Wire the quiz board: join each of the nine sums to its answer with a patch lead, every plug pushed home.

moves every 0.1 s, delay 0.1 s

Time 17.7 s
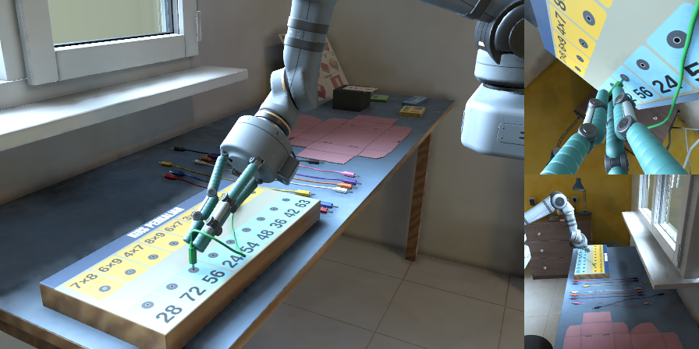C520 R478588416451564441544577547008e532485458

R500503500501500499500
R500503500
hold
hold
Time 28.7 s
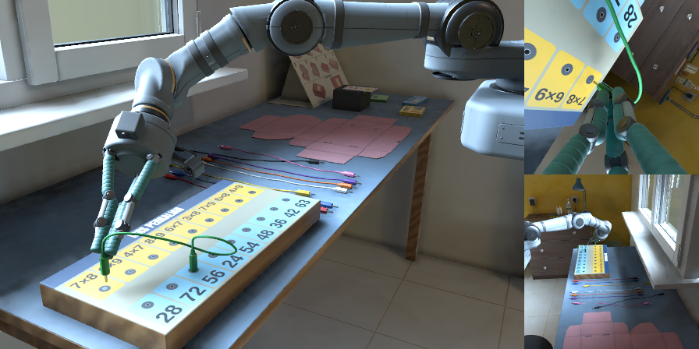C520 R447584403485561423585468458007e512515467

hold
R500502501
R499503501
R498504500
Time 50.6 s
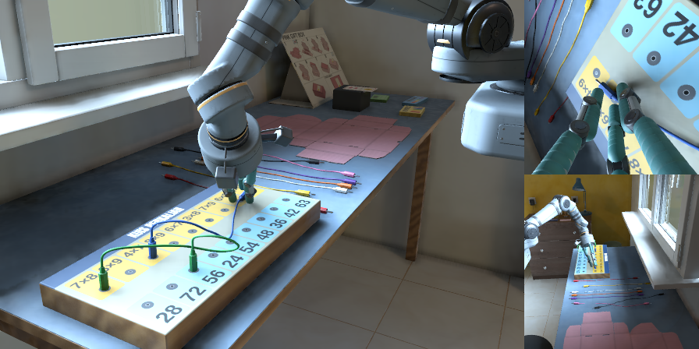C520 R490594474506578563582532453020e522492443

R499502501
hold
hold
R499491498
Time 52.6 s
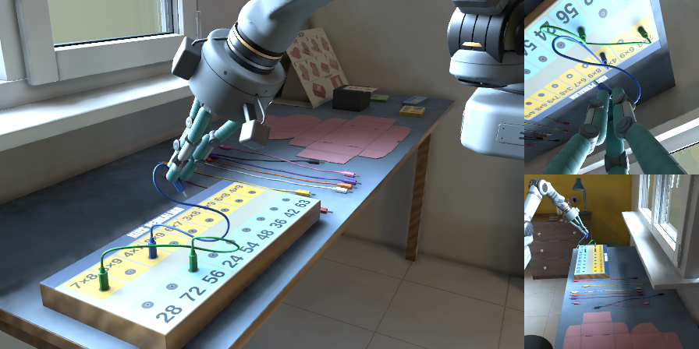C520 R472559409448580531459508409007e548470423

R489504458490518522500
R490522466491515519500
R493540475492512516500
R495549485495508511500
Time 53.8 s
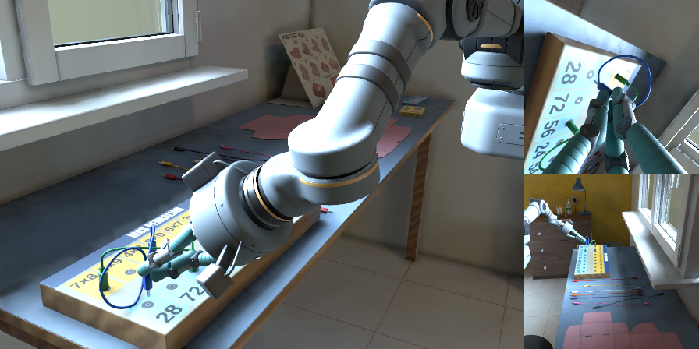C520 R467585390432563537436472429007e547503399

R501506495500500502500
R500506497500500502500
R499504500
R498503502
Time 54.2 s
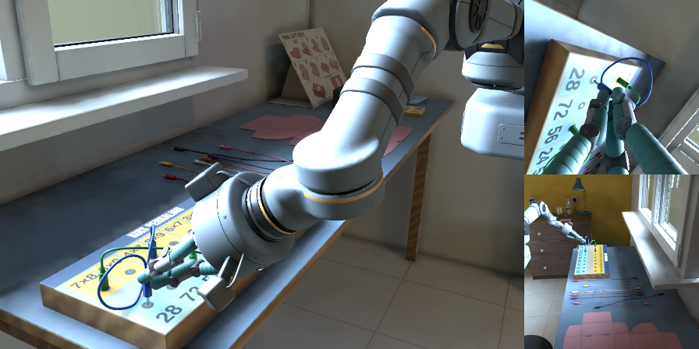C520 R467587389430562537436471429007e548505398

R499503502
R500505501
R500507500
R500506501
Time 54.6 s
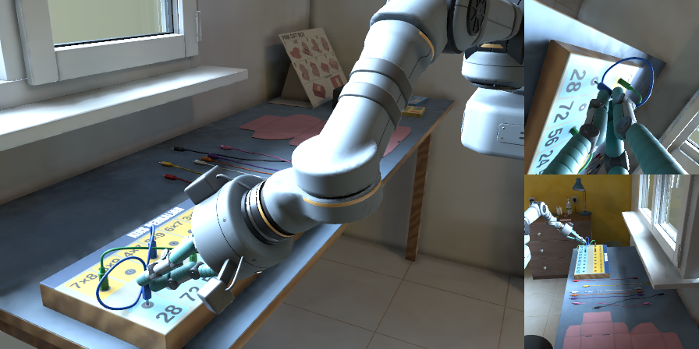C520 R467588389430562537436470429007e547506398

R500504501500500499500
hold
hold
R500506501
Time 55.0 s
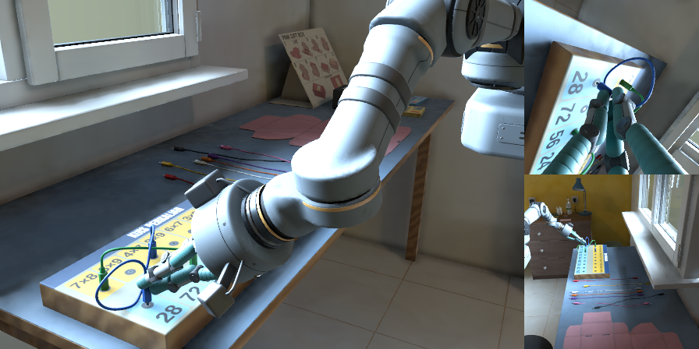C520 R467589389430562537436470429006e547507398

R500510501
R500513501501500498500
R500516502
R500517502
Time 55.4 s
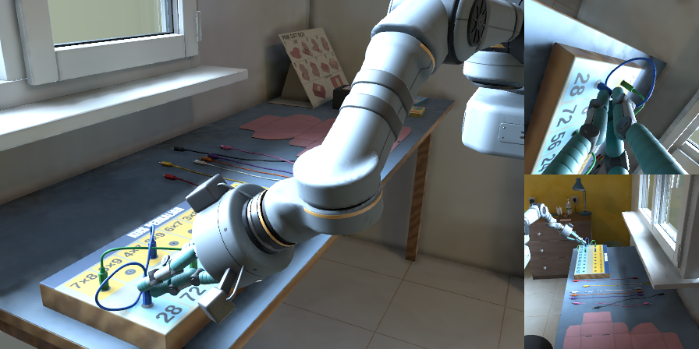C520 R467590389430561537437471428007e547509398

R500515503500501497500
hold
hold
R500508502499500497500
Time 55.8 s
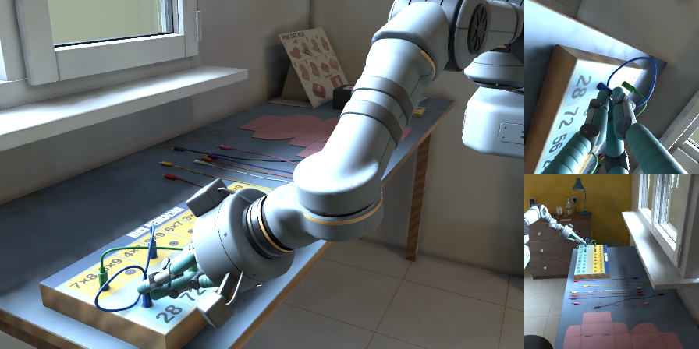C520 R467591389430560538437470429006e548511398

R500502502499500498517
R500501501
R500500501
hold
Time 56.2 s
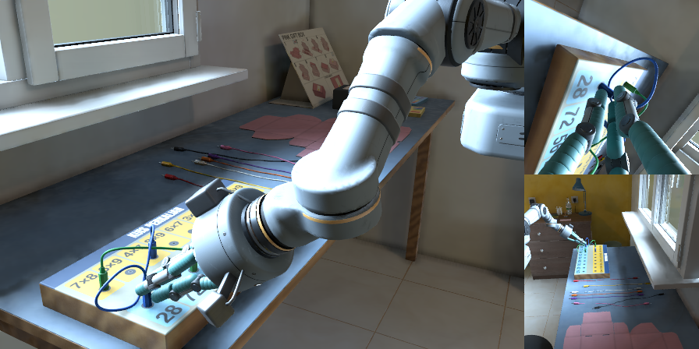C520 R467591389430561537436471429016e547509398

R500499500
hold
R501499499
R507494496
R513486493499499499500
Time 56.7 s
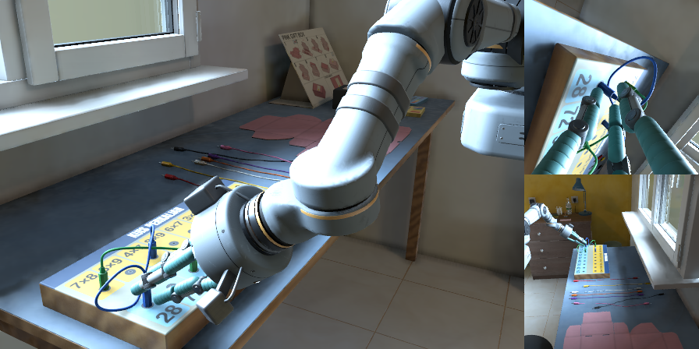C520 R467591389431562537436471429024e547509398

R517471491496500494500
R517458494494501487500
R513451499491499480500
R508450506488498477500
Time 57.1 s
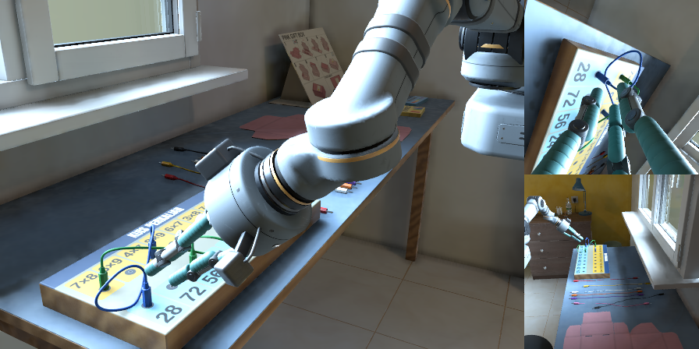C520 R473579386436570533434473430024e550494400

R506454517489494479500
R509462527491490484500
R513480542493485489500
R515497552494481491500
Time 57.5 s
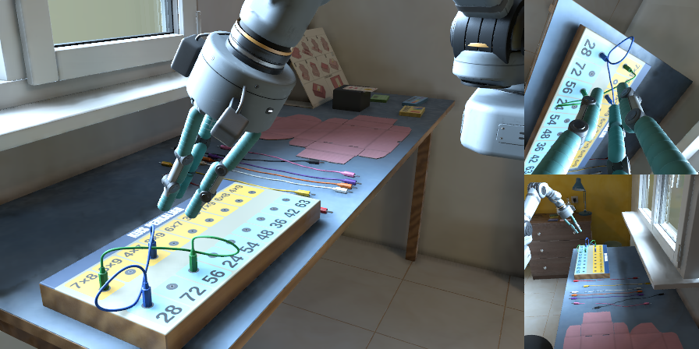C520 R477559392457589517434482427024e549473418

R515507556494478492500
R514512552493476492500
R512512546493478492500
R510511541494480493500
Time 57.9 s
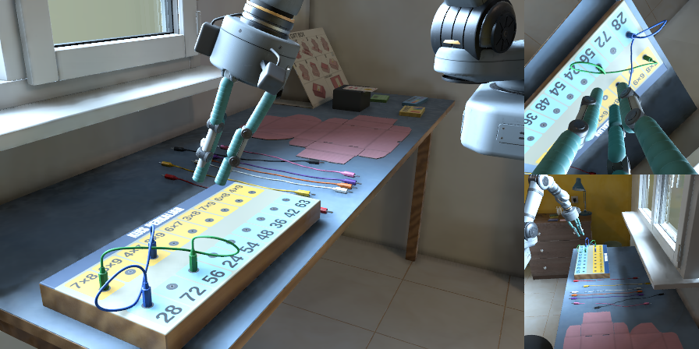C520 R483560414465593495458480411024e550458445

R509510538494481493500
R509510537494482493500
R508510537494481494500
R509510538494480494500
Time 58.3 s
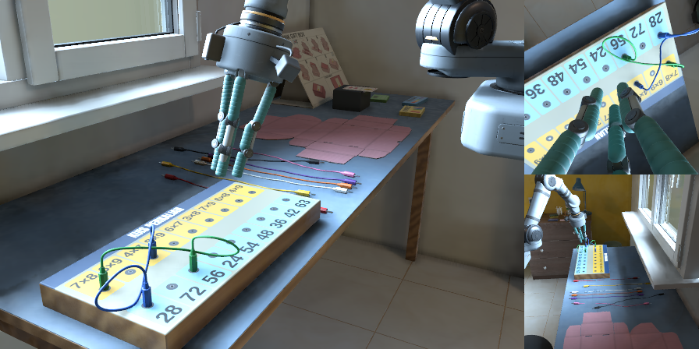C520 R487564431477595480482475405024e546457466

R510511542493478493500
R511512547492476493500
R512514554491473492500
R513515559491471491500
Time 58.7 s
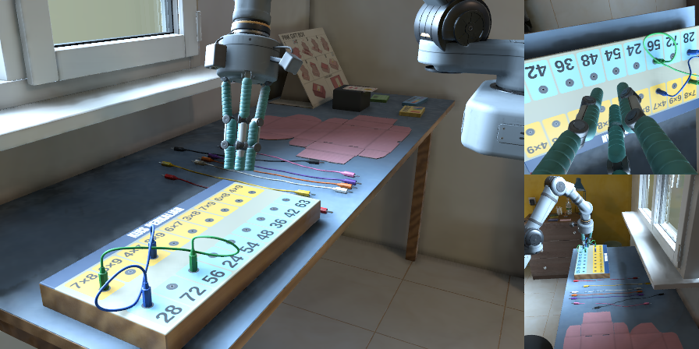C520 R491569450494594466511467406024e540462485

R513516561491470491500
R514517563491469491500
R515518563492470491500
R515518562492472492500
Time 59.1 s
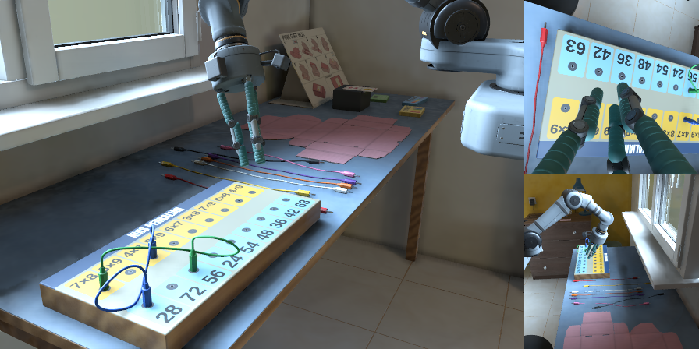C520 R496576476524587458545451425024e528478504

R516520560494476493500
R518522559496481494500
R520524552497487496500
R520525543498492498500
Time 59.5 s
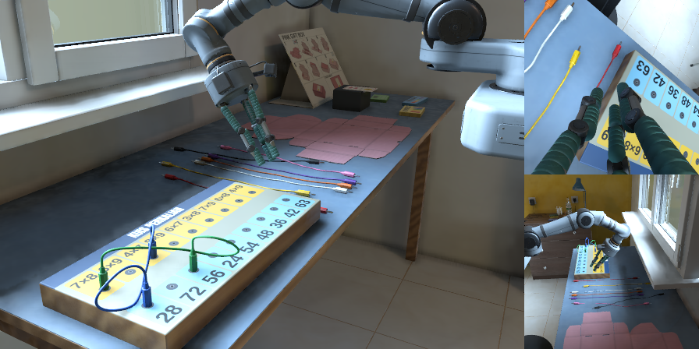C520 R503584503548579462562439450024e520501517

R517522527500495499500
R512516511
R506509501
hold
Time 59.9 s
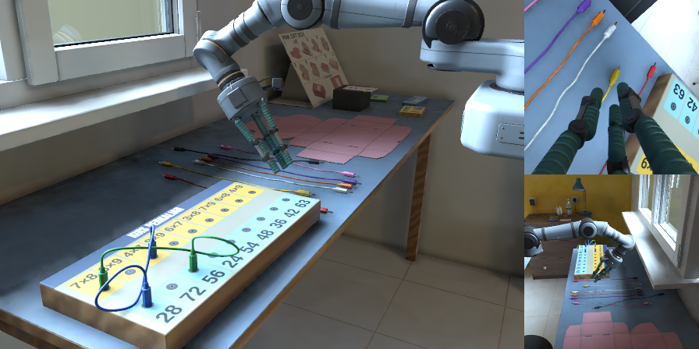C520 R510593515552577464564437457024e522509524

hold
hold
R502504497500497500500
R505509493500493500500
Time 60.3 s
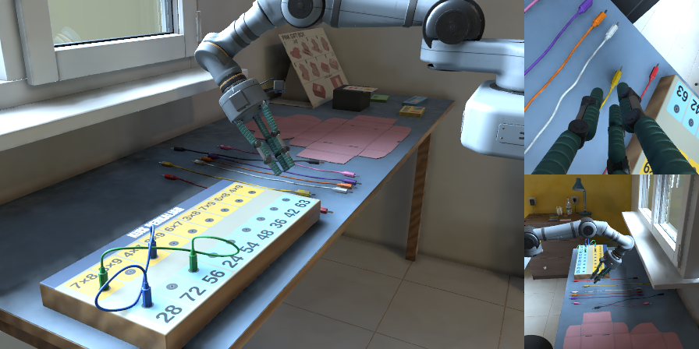C520 R511594515552578465564437456024e522509524

R508513489500487500500
R510515488500483500500
R509514491500487500500
R508511494500494500500
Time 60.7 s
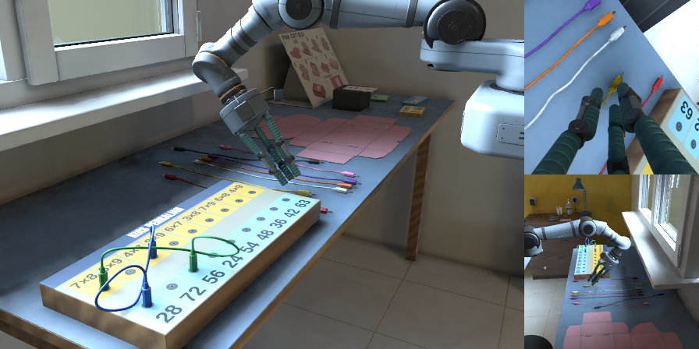C520 R514599511558578474571437468024e519509518

R506508497
R504505498
R503504499
R502503499500500500476
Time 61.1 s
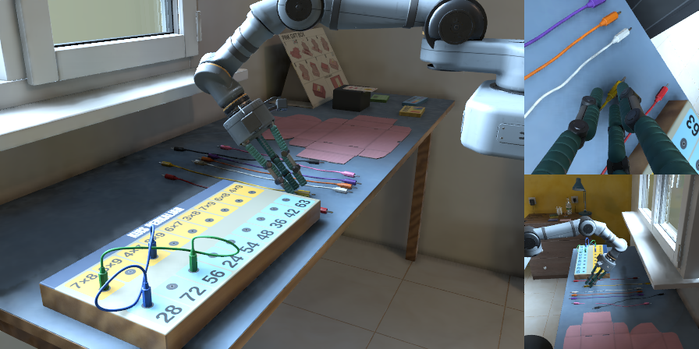C520 R517603509559578477572437472024e519509516

R502504500
hold
hold
hold
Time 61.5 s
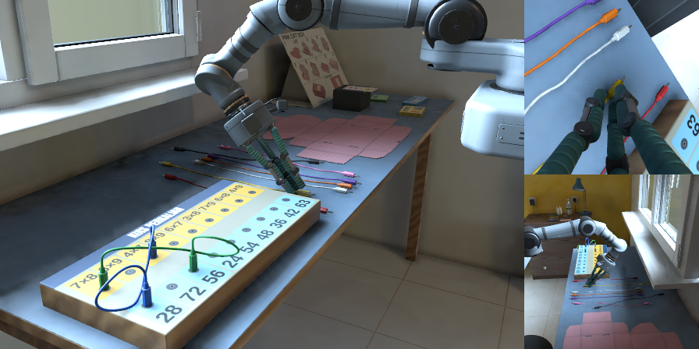C520 R517604509559578477573437472011e519509516

hold
hold
hold
hold
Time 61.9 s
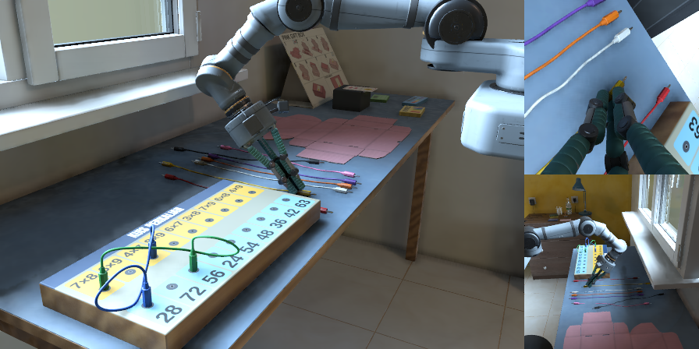C520 R518604509559578477572437472008e519510516

R500491500
R500479499
R499461498500503501500
R499446497499507501500
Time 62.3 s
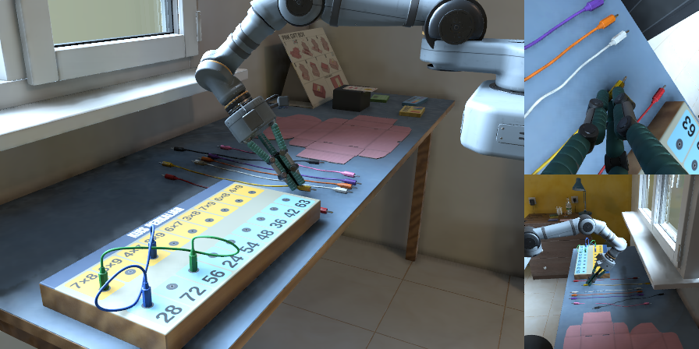C520 R518600509559578477573437472008e520506516

R498438494497513500500
R497436490495520499500
R495437487493527498500
R494439485491531495500
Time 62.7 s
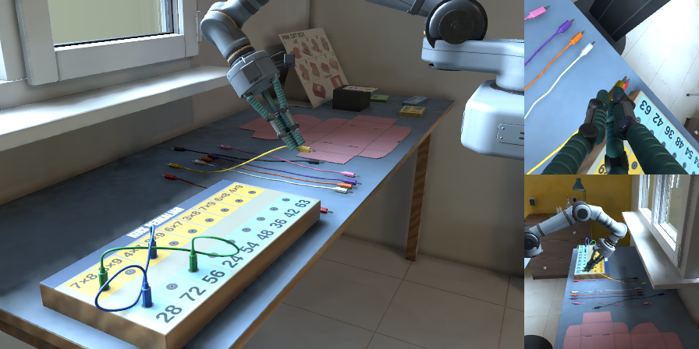C520 R516575506551578465567438460008e527486519

R494442485489534491500
R494445486488536487500
R494448487487536483500
R494451486487534479500
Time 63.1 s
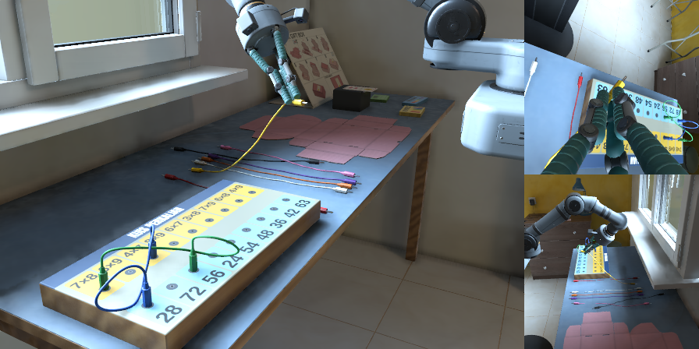C520 R514549500534566433535425443008e538475528

R491454483487531476500
R487457479487528474500
R484463474488526471500
R481469471489523469500
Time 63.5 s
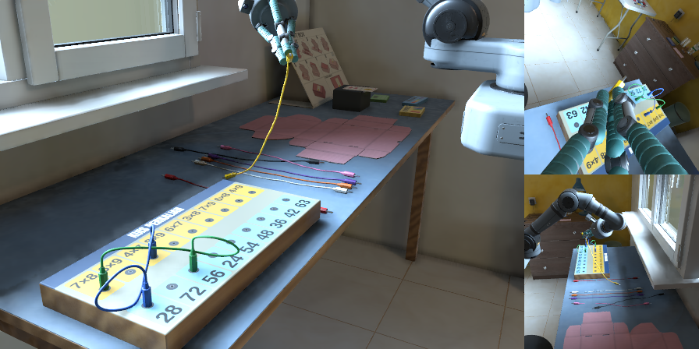C520 R510529493515543411480413454008e545470532

R477477467489521468500
R475484465490520467500
R475491465491519466500
R474495466493518465500
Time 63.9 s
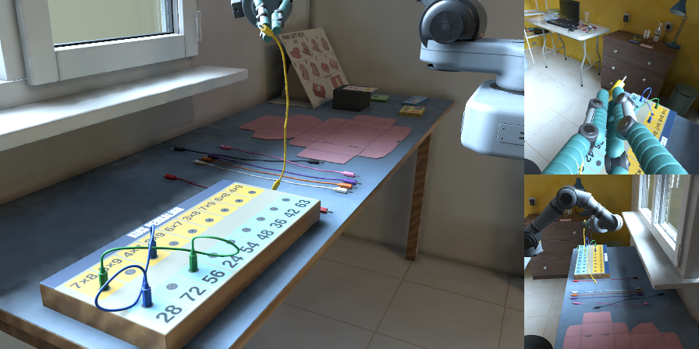C520 R501518479500525403430431482008e543467525

R474498466494517465500
R475499466494517464500
R475500466494517464500
R476502467495517464500
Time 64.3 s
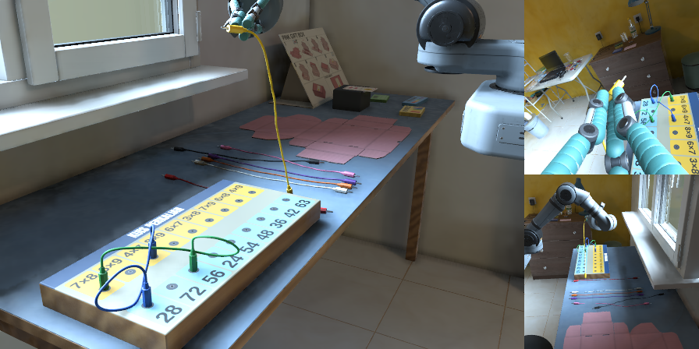C520 R490517463486518403403478510008e540466514

R476507468496517464500
R477511470497517464500
R478517472497517463500
R480523476498518464500
